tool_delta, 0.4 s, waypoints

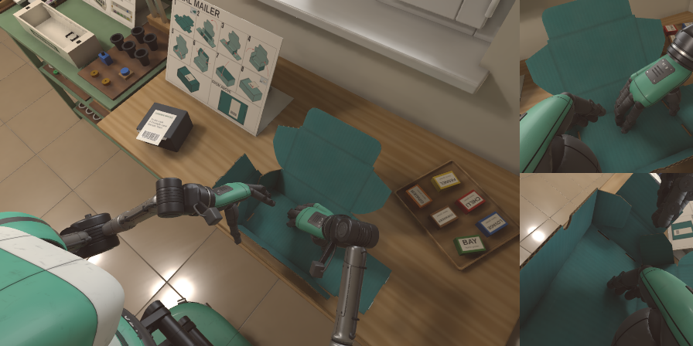R 43 855 311, 2 100 4, -74 -2 67, 96, tips 16 -7 124, 21 106 124, 4 106 125, -13 107 122, -28 104 102. L -84 750 317, 34 90 -27, -64 1 -77, 96, tips 15 12 123, 21 -106 124, 4 -106 126, -13 -107 121, -27 -103 103. Base. Camera 870, -8 86 51, 100 9 0

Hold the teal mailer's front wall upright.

R501499508502501500500t501502501i500500500m500500501r500500499l500500500 L489508550500500500489t500488501i500509501m500508500r500510500l500507504 B500500500
